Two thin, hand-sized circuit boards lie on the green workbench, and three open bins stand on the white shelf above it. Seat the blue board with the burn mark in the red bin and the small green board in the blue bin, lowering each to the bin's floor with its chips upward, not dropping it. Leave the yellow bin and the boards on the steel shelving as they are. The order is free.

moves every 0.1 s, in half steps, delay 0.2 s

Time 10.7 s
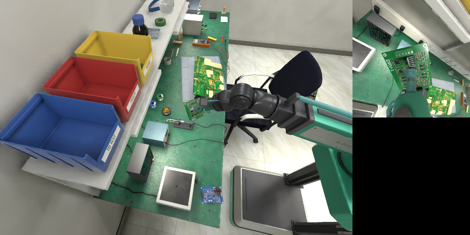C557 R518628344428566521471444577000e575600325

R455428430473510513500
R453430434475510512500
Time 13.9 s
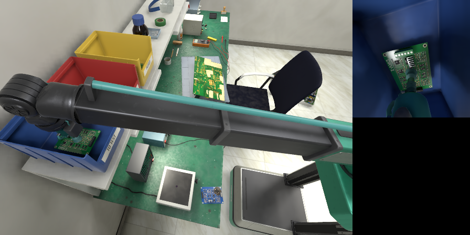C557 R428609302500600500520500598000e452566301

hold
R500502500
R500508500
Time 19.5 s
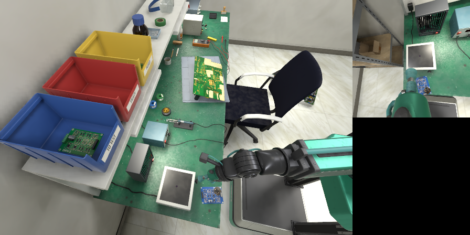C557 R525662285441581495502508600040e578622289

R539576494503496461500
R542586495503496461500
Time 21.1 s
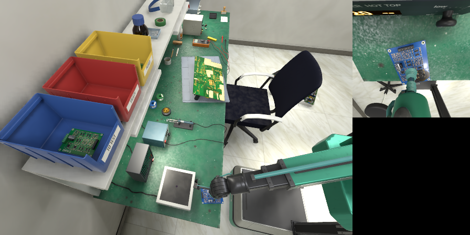C557 R546726282500600500498500600040e569668284

hold
R501502502500500500460
R501506502
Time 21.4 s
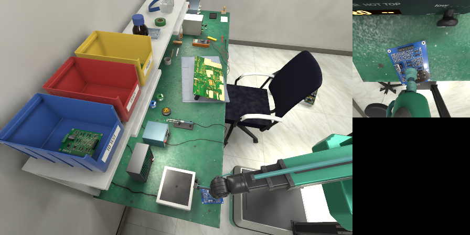C557 R546726282500600500498500600040e569668284

R501510502
R503512501
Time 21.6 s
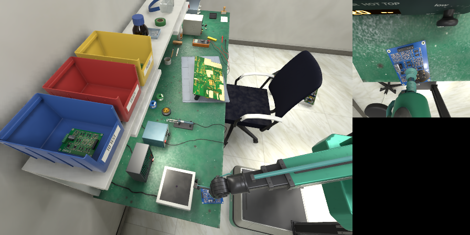C557 R546727282500600500498500600040e569669285

R503512501
R500512500
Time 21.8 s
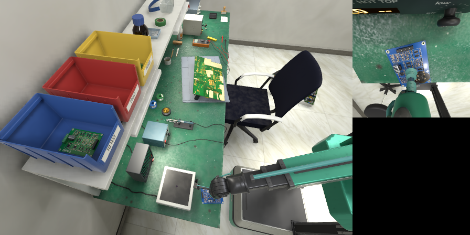C557 R546728282500600500498500600000e569670285

R500512500500498500500
R500510500
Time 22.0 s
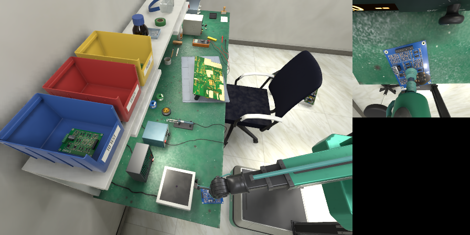C557 R546730282500600500498500600000e569671285

R500510500
R500512500
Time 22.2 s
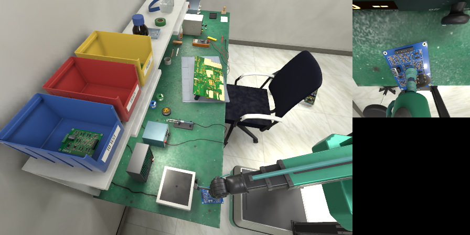C557 R546731282500600500497500600000e569672285

R500500500
hold
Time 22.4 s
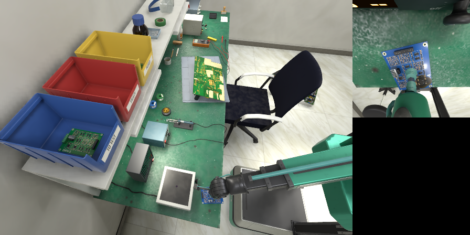C557 R546731282500600500497500600000e569673285

hold
hold
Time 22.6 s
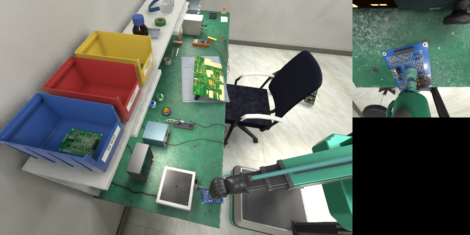C557 R546731282500600500497500600000e569673285

hold
hold
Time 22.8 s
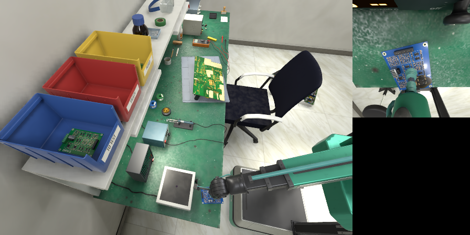C557 R546731282500600500497500600000e569673285

R498484501
R498464501
R496444502
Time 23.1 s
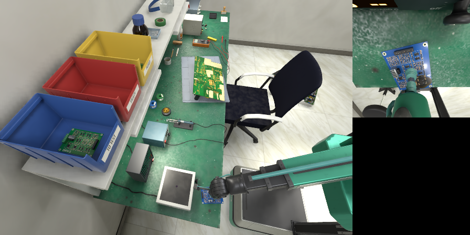C557 R546731282500600500497500600000e569672285

R495430503
R487414506500502504500
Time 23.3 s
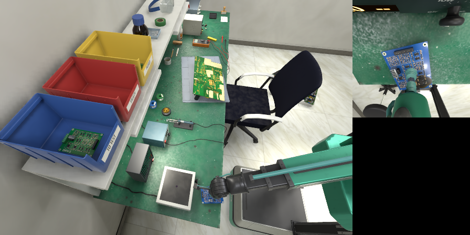C557 R546726282500600500497500600000e569667285

R480400510499502512500
R474394515498502519500
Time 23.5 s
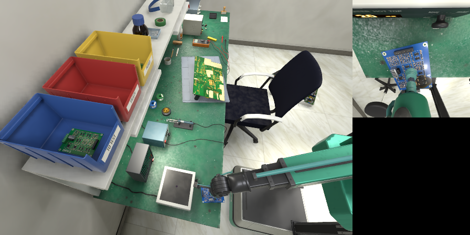C557 R545718283500600500497500600000e569659285

R468394517498502523500
R463400520498502528500
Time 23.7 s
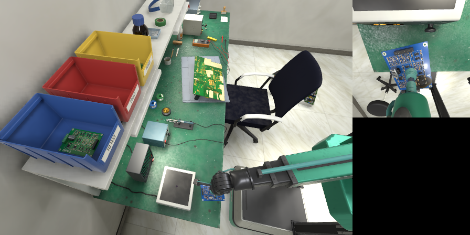C557 R543707284494600499498500600000e570650287

R459406522498504532500
R458408524499504536500
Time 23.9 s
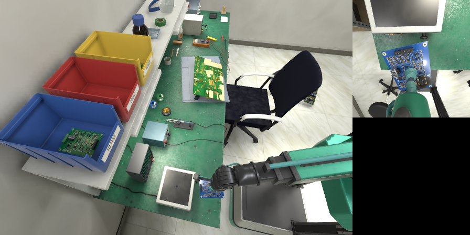C557 R539696286486599499499501600000e571641289

R459414526500504538500
R459420526499504540500
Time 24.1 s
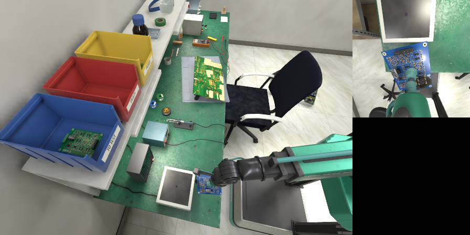C557 R535686288474596498500502600000e573634291

R463426524498504538500
R466428525500502538500
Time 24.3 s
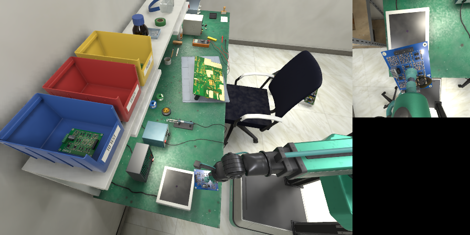C557 R530676291460592499501502600000e575629293

R466426527500502538500
R466420530500504533500
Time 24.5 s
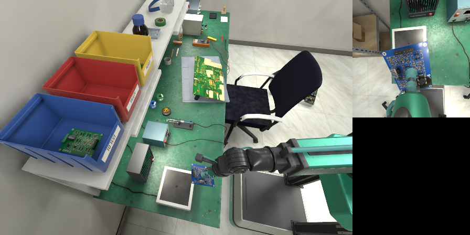C557 R526668294448585499502503600000e577625295

R463412533502506528500
R464408535502506519500
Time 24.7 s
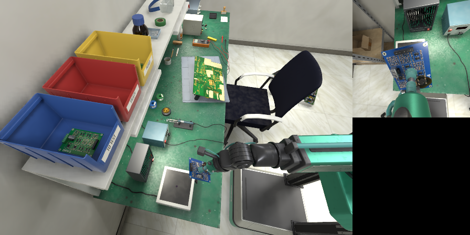C557 R523660297437577499503503600000e578621298

R465406537503504512500
R465404539503504507500
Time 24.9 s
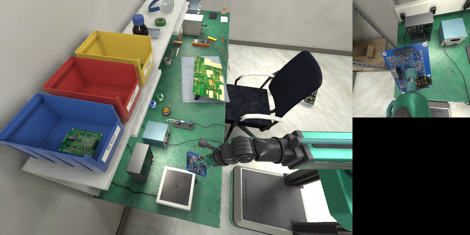C557 R519650301430571502505502600000e577615300

R465404539502504508500
R467406538502506508500
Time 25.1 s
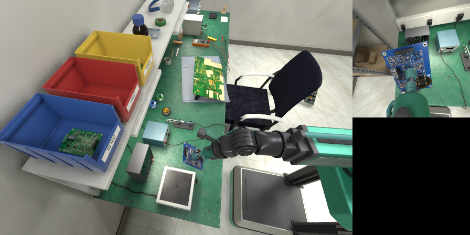C557 R515640305427569503506501600000e574608303

R467406538503506507500
R467406538503504507500
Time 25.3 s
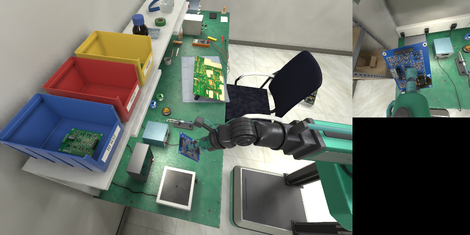C557 R511629309426567505507501600000e571600305

R467404538502504508500
R465404539502506508500
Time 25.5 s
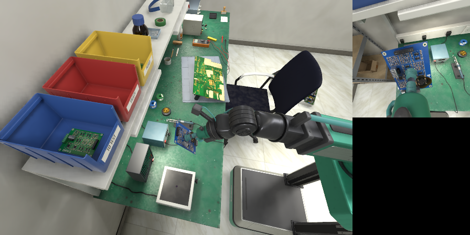C557 R508619313424565507510500600000e568592308

R463406538503506507500
R459406540503504507500
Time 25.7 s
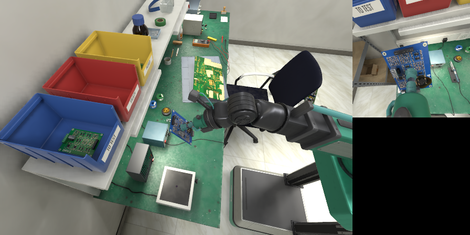C557 R505609317423563509511500599000e565584311

R456406539501504506500
R454410538500504504500
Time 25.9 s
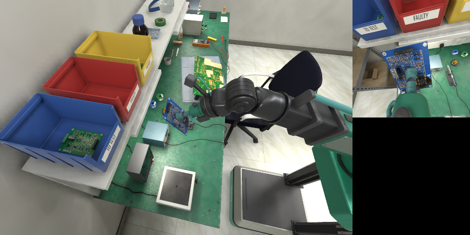C557 R500598321421561511513499599000e560576313

R448412536500504500500
R439418538500504491500
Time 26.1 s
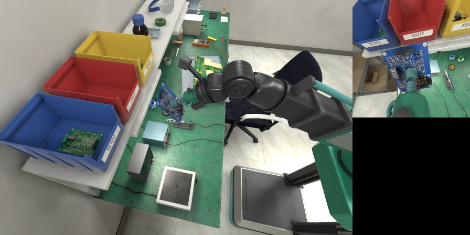C557 R496588325420559512514499599000e556568316

R431424537498504481500
R424442532493504472500
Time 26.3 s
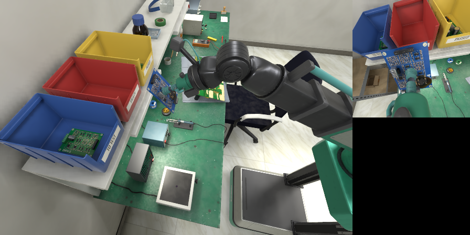C557 R490579329421560513516499599000e548559320

R418458528492504466500
R416478523492502464500
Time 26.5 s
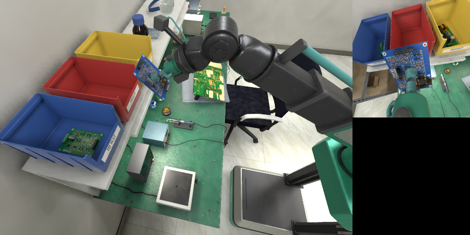C557 R482571333426566513517499599000e536548323

R414494519492502464500
R415510517493502463500
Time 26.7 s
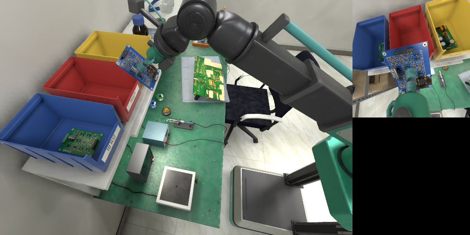C557 R474568336436576512518500598000e523541326

R418524515493502461500
R424534512491500462500
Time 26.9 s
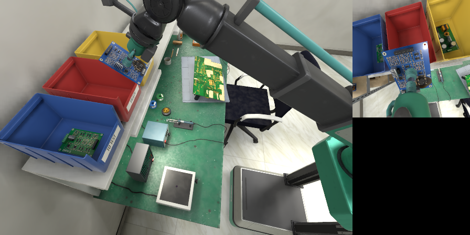C557 R464568338447584510519500598000e508538329

R430544511492500464500
R439554512493500463500
